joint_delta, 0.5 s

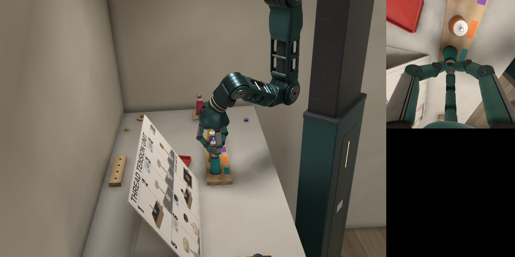R joints -82 -10 129 -33 -94 -131, 175 245 108, 0 0 -100, -92 -40 0, 15, tips 0 -16 151, 13 8 151, -14 8 152. Torso joints 750. Base. Camera -536 1158 822, 58 -66 -48, -77 -63 -6

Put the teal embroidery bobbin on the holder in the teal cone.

R500499496500504503510t500494500i505503500m495503500 B500500500
